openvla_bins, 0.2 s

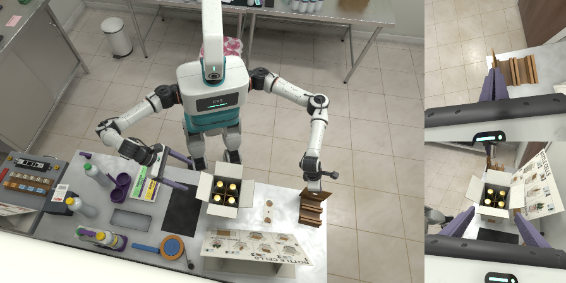R -102 135 1029, 72 42 56, -14 87 -47, 101. L 504 228 1208, 43 52 73, -25 85 -46, 3. Base. Camera 1315, -2 -48 -88

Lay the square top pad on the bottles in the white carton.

128 128 128 128 128 128 201 128 128 128 128 128 128 0 128 128 128
